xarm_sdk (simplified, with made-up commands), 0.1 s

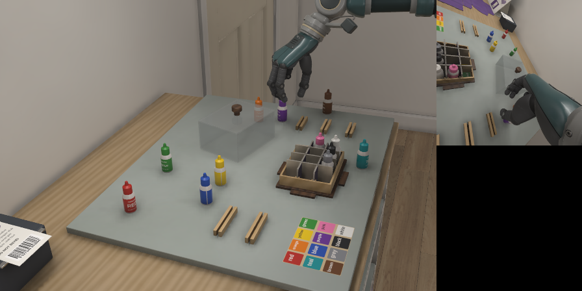R 524 -384 115, 0 1 -100, 70 72 1, 33, tips 15 23 125, 24 70 125, 6 71 125, -10 40 66, -21 39 59. Base. Camera 222 691 596, 37 -79 -48, -92 -40 -5
arm.set_servo_cartesian([524.3, -384.5, 115.1, 179.6, -0.6, 135.8])
arm.set_gripper_position(291)
arm.move_thumb(15.1, 22.8, 124.7)
arm.move_index(23.7, 70.5, 125.4)
arm.move_middle(6.1, 70.9, 125.5)
arm.move_ring(-9.8, 40.3, 66.0)
arm.move_little(-21.0, 39.2, 59.4)
base.move(0.0, 0.0, 0.0)

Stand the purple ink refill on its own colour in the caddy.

arm.set_servo_cartesian([550.3, -423.2, 106.0, 179.7, -0.3, 135.7])
arm.set_gripper_position(293)
arm.move_thumb(15.3, 22.9, 124.8)
arm.move_middle(6.0, 71.2, 125.5)
arm.move_ring(-9.8, 40.3, 66.1)
arm.move_little(-21.4, 39.1, 59.0)
base.move(0.0, -0.1, 0.0)
